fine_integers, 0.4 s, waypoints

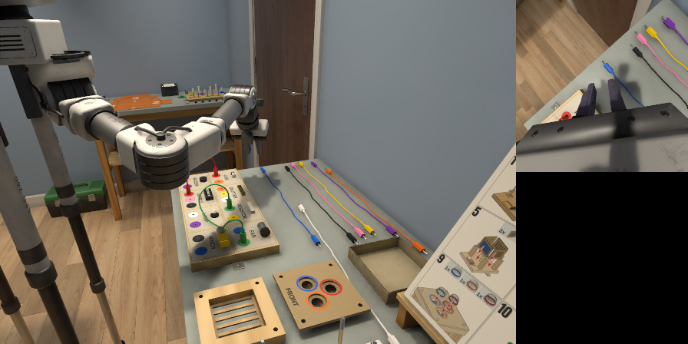R 712 83 903, 24 43 -87, 88 -48 0, 23. Base. Camera 455 -869 1285, 25 87 -43, 96 -28 -3
71206,8277,90319,-24168,-14280,-6365,2270,0,0,0

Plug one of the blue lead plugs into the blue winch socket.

74509,9723,86132,-18909,-16510,-7719,2270,-1,1,0
